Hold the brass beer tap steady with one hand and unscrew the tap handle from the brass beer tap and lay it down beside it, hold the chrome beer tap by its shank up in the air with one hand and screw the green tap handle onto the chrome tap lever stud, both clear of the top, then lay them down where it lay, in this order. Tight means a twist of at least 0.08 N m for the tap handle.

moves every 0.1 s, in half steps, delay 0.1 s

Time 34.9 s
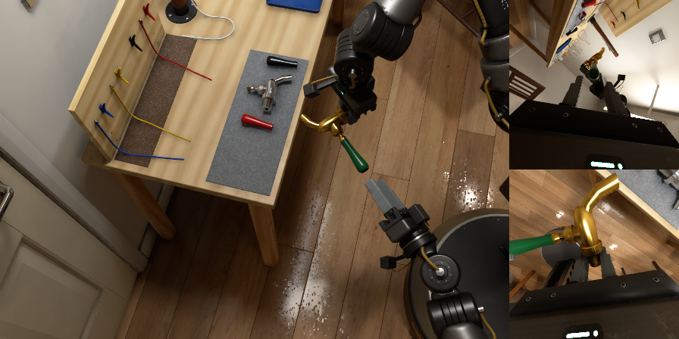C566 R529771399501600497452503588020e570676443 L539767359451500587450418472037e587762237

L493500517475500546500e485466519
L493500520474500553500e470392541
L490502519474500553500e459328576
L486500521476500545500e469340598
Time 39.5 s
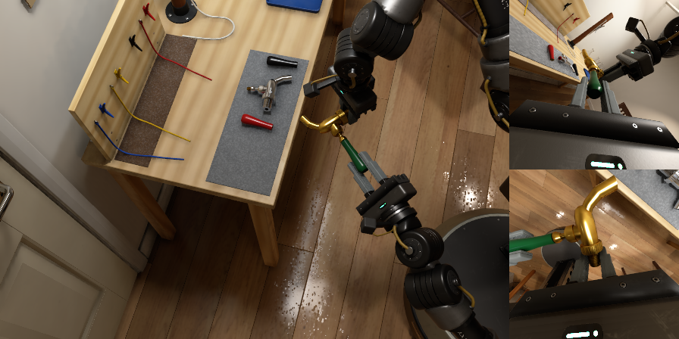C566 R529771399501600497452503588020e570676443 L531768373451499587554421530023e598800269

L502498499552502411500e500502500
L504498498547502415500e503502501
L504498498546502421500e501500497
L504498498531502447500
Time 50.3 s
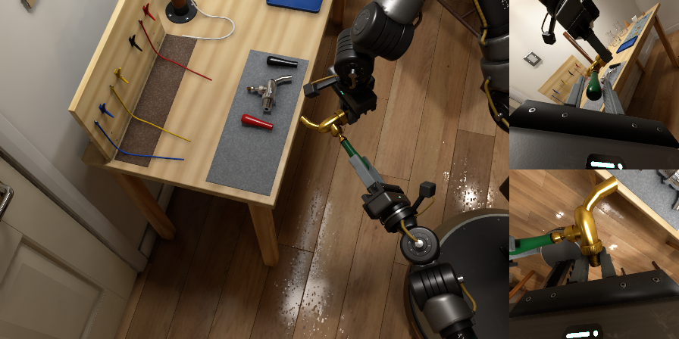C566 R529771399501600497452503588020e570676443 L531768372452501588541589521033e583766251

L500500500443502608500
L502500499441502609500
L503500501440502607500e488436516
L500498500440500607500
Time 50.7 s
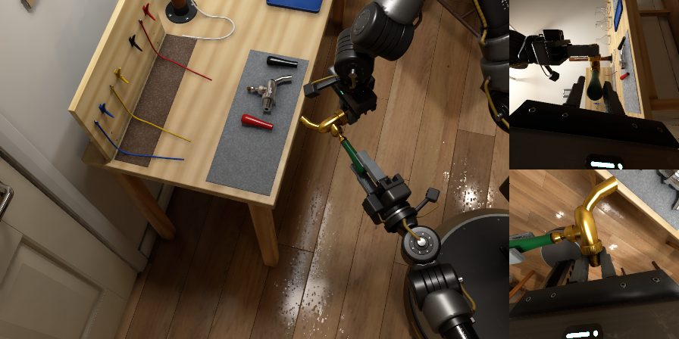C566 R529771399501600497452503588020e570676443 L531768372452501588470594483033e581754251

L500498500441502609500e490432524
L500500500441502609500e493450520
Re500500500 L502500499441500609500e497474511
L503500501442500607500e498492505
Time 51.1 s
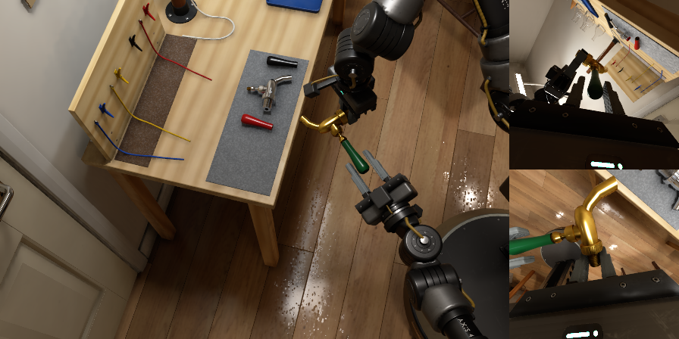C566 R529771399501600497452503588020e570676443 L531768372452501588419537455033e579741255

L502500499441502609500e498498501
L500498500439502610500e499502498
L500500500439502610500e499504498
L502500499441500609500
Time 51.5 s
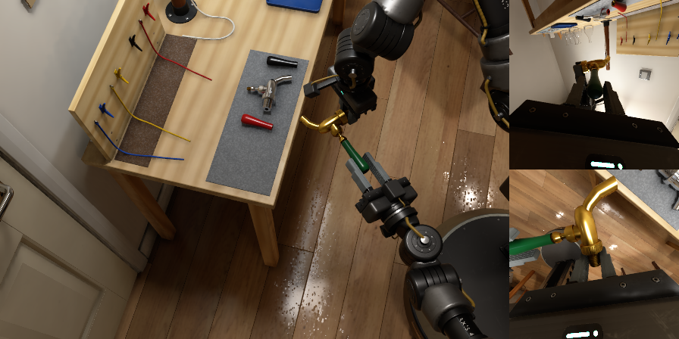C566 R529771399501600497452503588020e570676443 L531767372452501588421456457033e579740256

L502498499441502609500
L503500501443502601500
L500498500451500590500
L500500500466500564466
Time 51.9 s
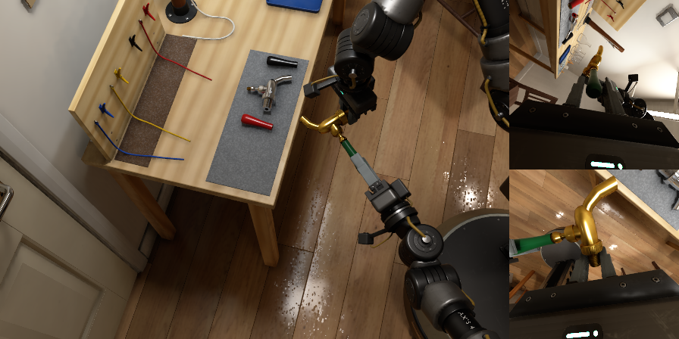C566 R529771399501600497452503588020e569676443 L532768372452501588472405486033e578735259

L499500498481500536500
hold
hold
L502500499500500500500
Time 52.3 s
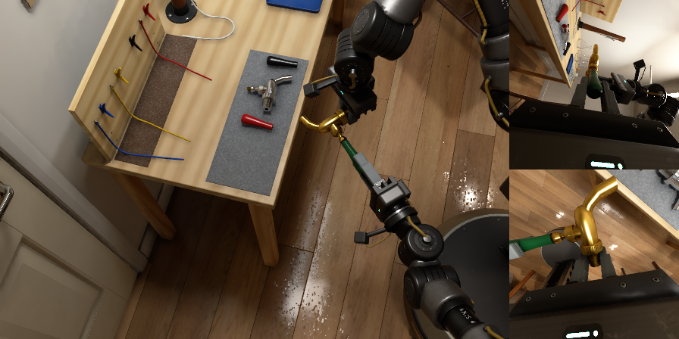C566 R529771399501600497452503588020e569676443 L531768372452501588495400498023e578731261

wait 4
L500498500516500471500
L500498500533500439500
L502498499548498413500
L502500499556498402500e503554471
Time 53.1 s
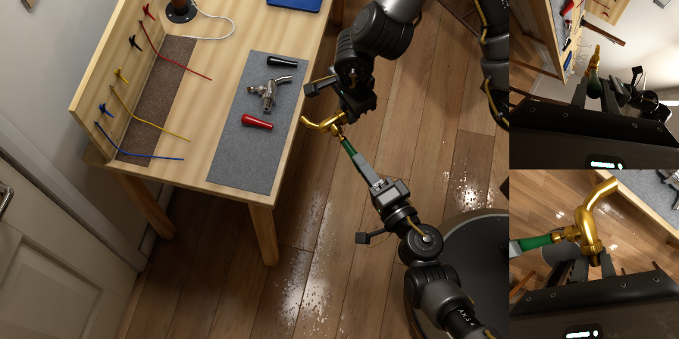C566 R529771399501600497452503588020e569676443 L531768372452501588477403489023e578734259

L502500499560500393500
L502500499562500392500
L502498499560500393500e509562475
L503500501560500393500
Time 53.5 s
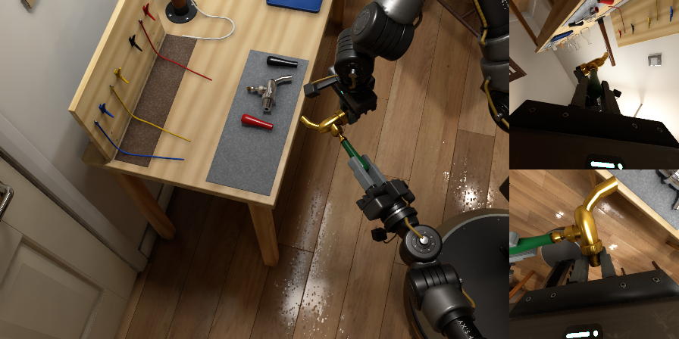C566 R529771399501600497452503588020e570676443 L531768372452501588423451458023e579745254

L503498501560500393500
L503500501559500391500e510560490
L503498501560500393500
L504498500562500392500
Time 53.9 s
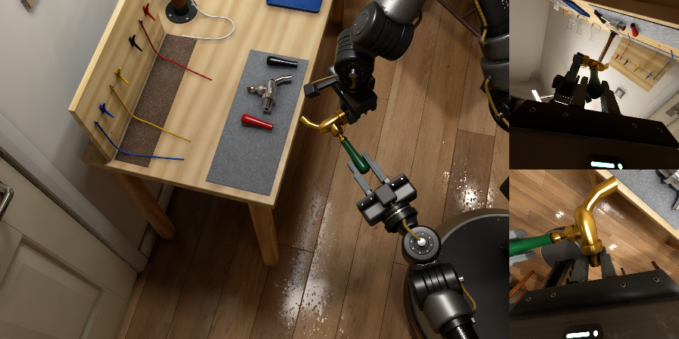C566 R529771399501600497452503587020e570676443 L531768372451501587417531453023e581757251

L504498500561500394500e516562500
L503498501562500392500
L503498501562500392500
L503498501561500394500
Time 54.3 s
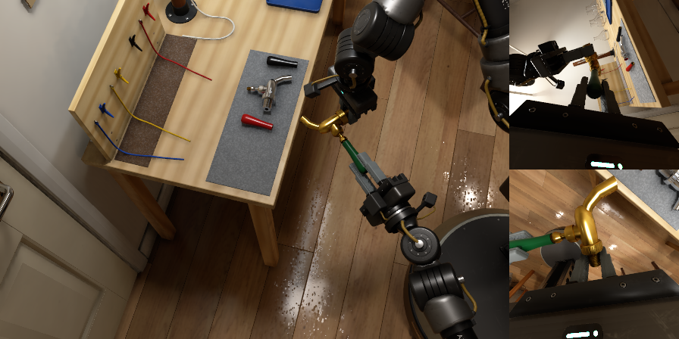C566 R529771399501600497451503587020e570676443 L531768372451502587466592479023e584769251

L503496501561500394500
L503496501561500394500e520556521
L501496502562498392500
L501498502562498392500
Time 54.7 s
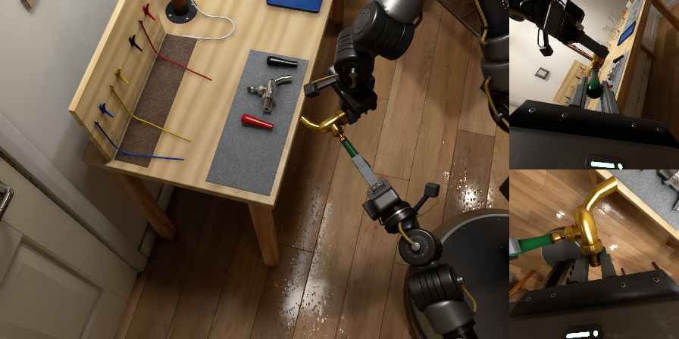C566 R529771399501600496451504587020e570676443 L531768372452502588536591518023e588781254

L501498502562498392500
L503498501562500392500e523550535
L503498501562500392500
L501498502560500393500
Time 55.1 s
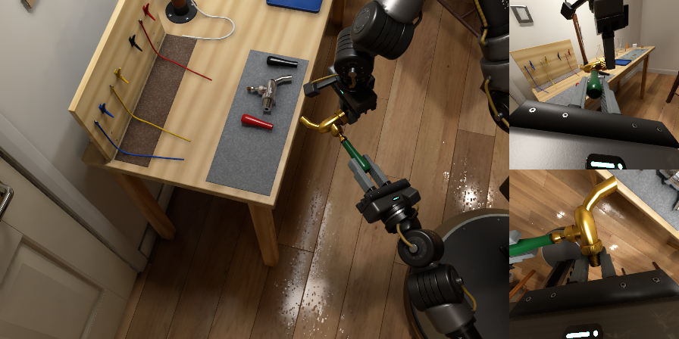C566 R529771399501600496452504587020e570676444 L532768372451501587583531546023e593792260

L501498502560500393500
L500498500560500393500e518526533
L502498499560500393500e510514519
L502498499562500392500e505506509
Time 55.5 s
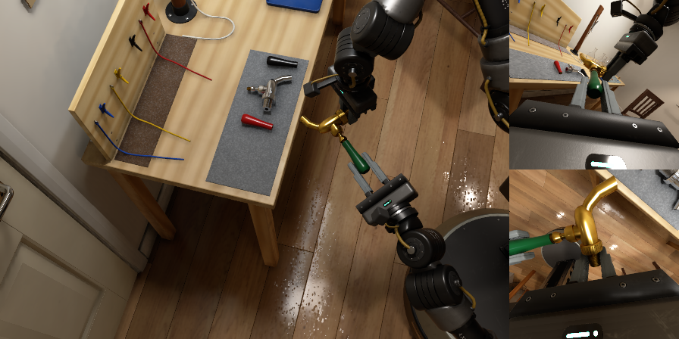C566 R529771399501600497452503588020e570676443 L531768372451501587576451543023e598800268

L504498498560500393500e504504503
L504496498559500395500e499498494
L504496498555500404500e499498494
L503498496548500420500e502502495
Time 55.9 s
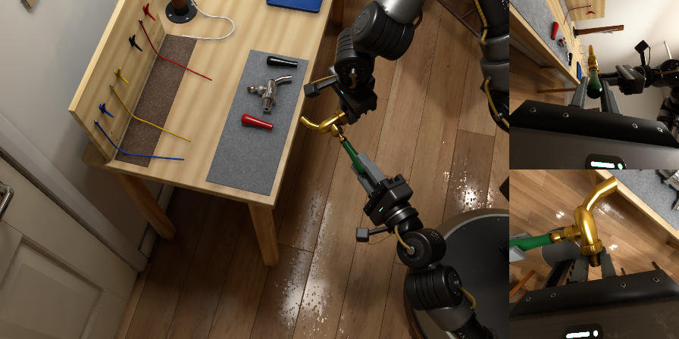C566 R529771399501600497452503587020e570676443 L532768372451502587518402512023e598800269

L501498497531500452500
hold
hold
hold
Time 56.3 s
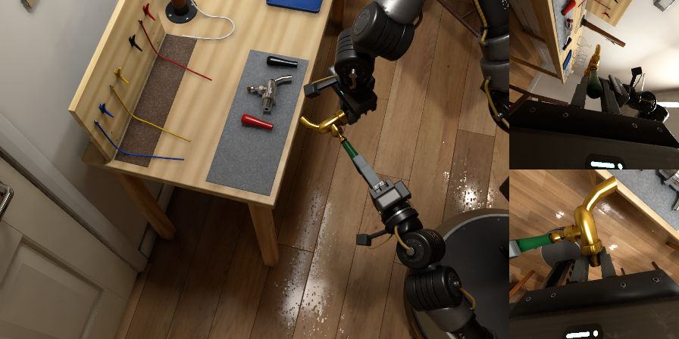C566 R529771399501600497451503587020e570676443 L532768372452501588480402491023e598800269

L500498500499500503510
L500498500497500506500
L500500500484500529500e491488484
L500500500470500557500
L500500500454500584500
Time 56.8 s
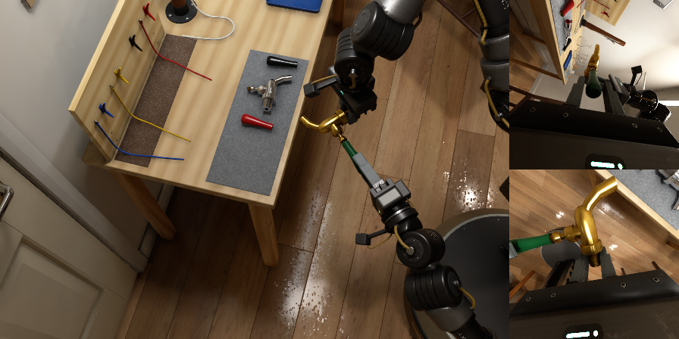C566 R529771399501600497452503588020e570676443 L532768372452502588487401494033e597799268

L500500500447500599500e477462458
L502500499442500607500
L502500499440502607500
L502500499440502607500e477448465
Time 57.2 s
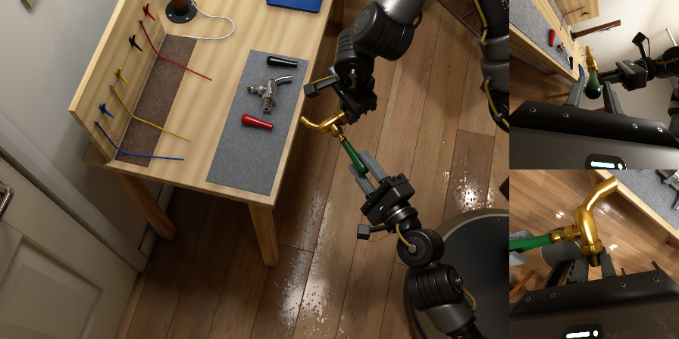C566 R529771399501600497452503588020e570676443 L532767372451501587547416527033e593792261

L500500500441502609500
L500500500441502609500e477442469
L502500499440500607500
L502498499440500607500
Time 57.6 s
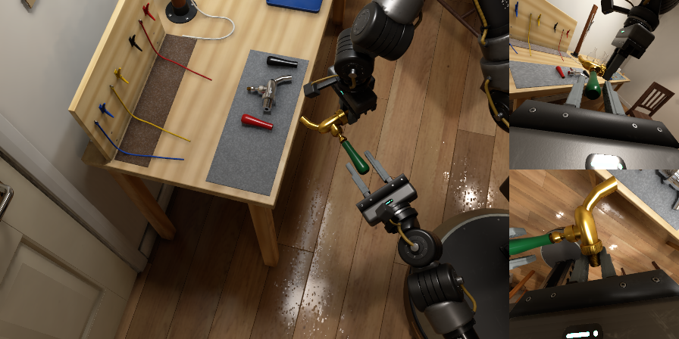C566 R529771399501600497452503588020e570676443 L532768372452501588584473547033e589782254

L502498499440502607500e480440484
L500498500440502607500e481436485
L500500500441502609500
L500500500443502608500e484438495
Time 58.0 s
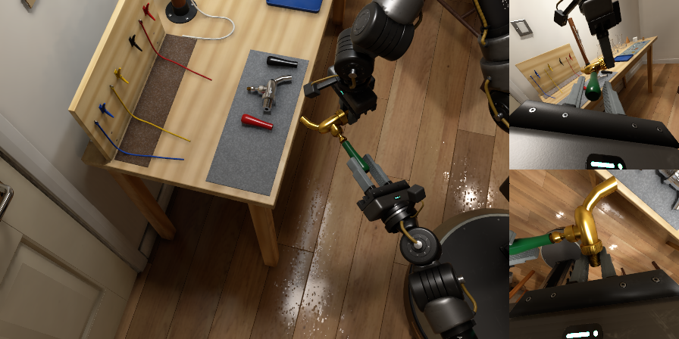C566 R529771399501600497452503588020e570676443 L532767372452502588569563537033e585770251

L502500499441502609500
L502500499441500609500e484432504
L503500501442500607500
L500500500442500607500
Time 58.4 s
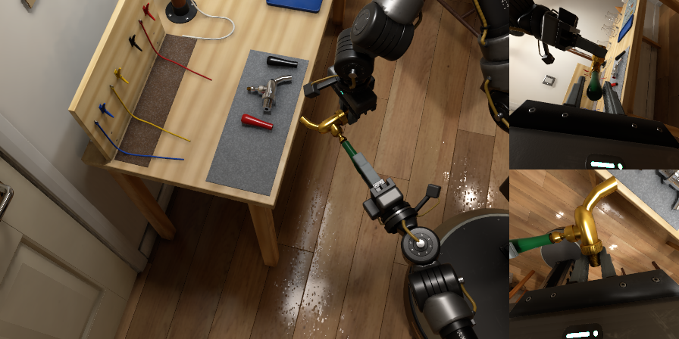C566 R529771399501600497452503588020e570676443 L532768372452501588506600502033e582758250

L500498500440502607500e490438515
L500500500440502607500e491432521
L502498499439502610500
Re501498502 L503500501441500609500e496462518
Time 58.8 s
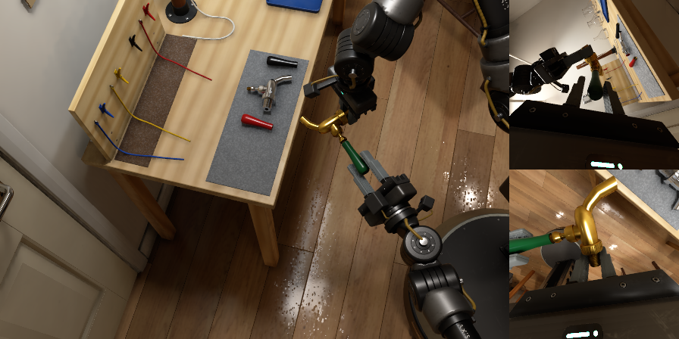C566 R529771399501600497452503588020e570676443 L531767372452501588440572466033e579746253

Re503504501 L500500500443500608500e498490505
L500500500442502607500e498500501
L499498498440502607500e500496500
L502500499441502609500e498496501
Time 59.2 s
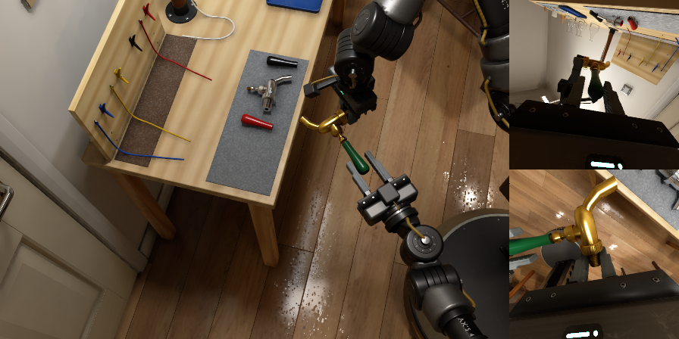C566 R529771399501600497452503588020e570676443 L531768372452501588413497452033e579741255

L503500501441502609500e498498501
L500498500439502610500
L502500499440500607500
L502500499448500596500
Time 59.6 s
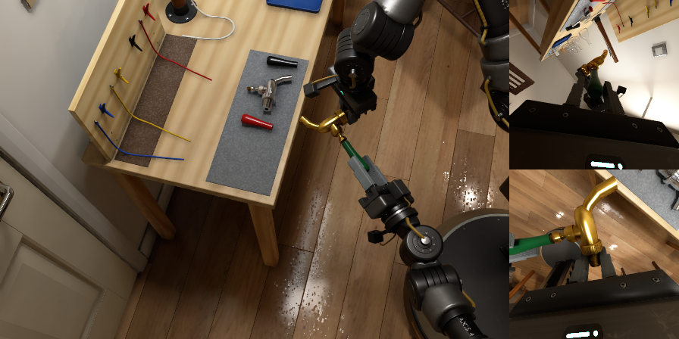C566 R529771399501600497452503588020e570676443 L532768372452501588443423470033e579739256

L503500501457502580466
L500500500472502549500
L499500498489500522500
hold
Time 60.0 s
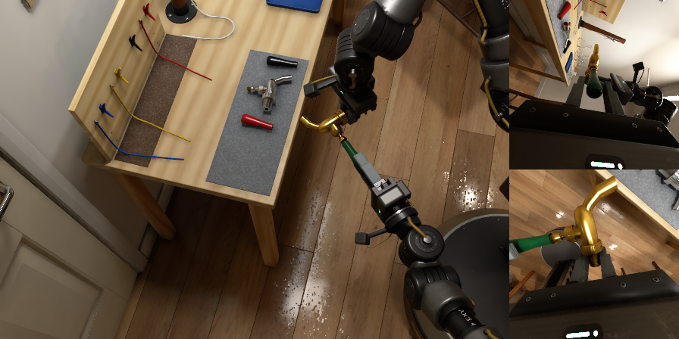C566 R529771399501600497452503588020e570676443 L532768372452501588492400497031e579732261

L502500499500500500500
hold
hold
hold
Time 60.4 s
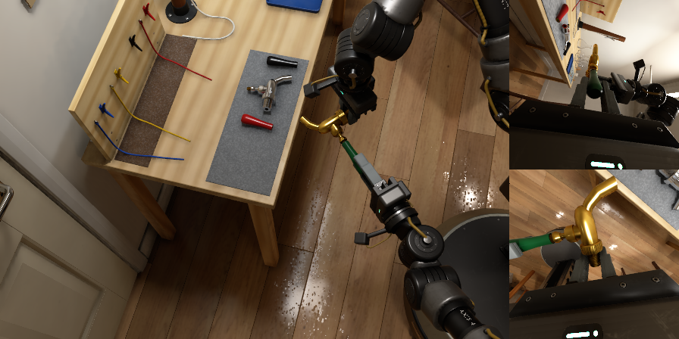C566 R529771399501600497452503588020e570676443 L532768372452501588495400498024e579731261

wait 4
L502498499
hold
hold
L502498499516500471500
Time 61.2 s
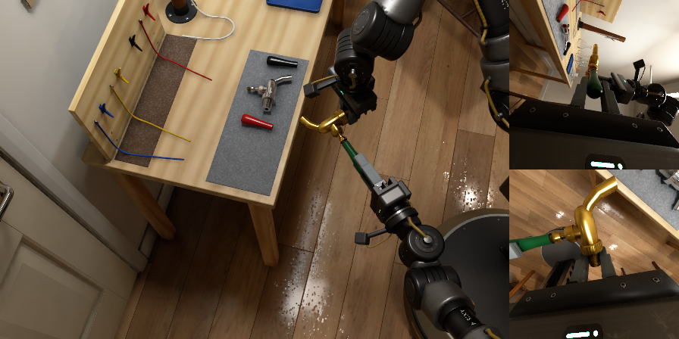C566 R529771399501600497452503587020e570676443 L532768372452501588495400498024e579731261

L502498499534500441500e500528484
L502500499548498413500
L502500499555498400500
L502498499559498395500
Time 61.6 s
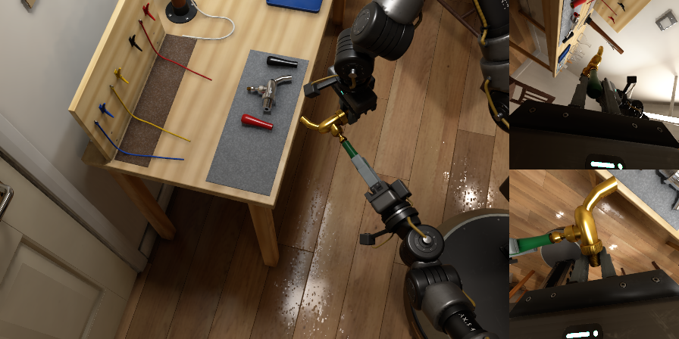C566 R529771399501600497452503587020e570676443 L532767372451502587454414476024e579736258

L502500499561500394500e506560474
L502500499560500393500
L502500499561500390500
L503500501559500391500
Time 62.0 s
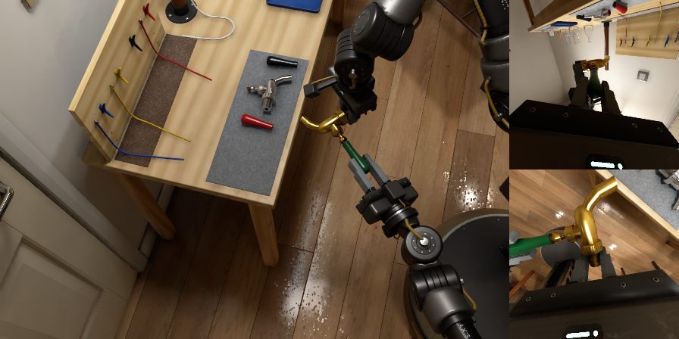C566 R529771399501600497452503588020e570676443 L531767372451501587414480453024e580747253

L504500500560500393500
L504498500560500393500e512560493
L504498500560500393500
L503498501560500393500
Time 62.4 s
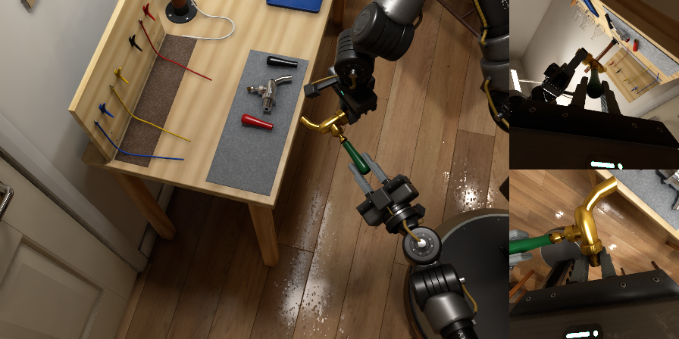C566 R529771399501600497451503587020e570676443 L532768372451502587430559460024e582760250

L503498501562500392500
L503498501563500393500e519564510
L503496501561500394500
L503496501562500392500
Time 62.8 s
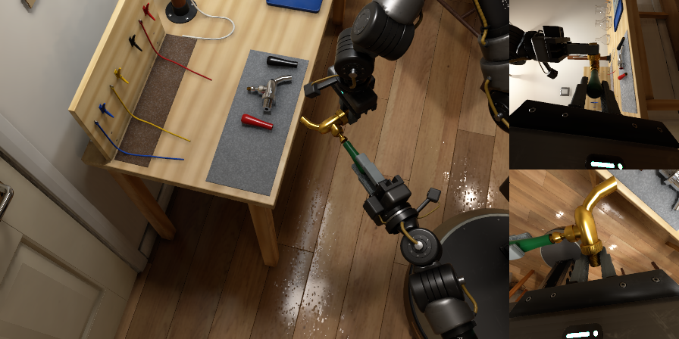C566 R529771399501600497451503587020e570676443 L532768372451502587492599493024e585772251

L503496501562500392500
L503496501563498393500e522558524
L503496501561498394500
L503496501562498392500
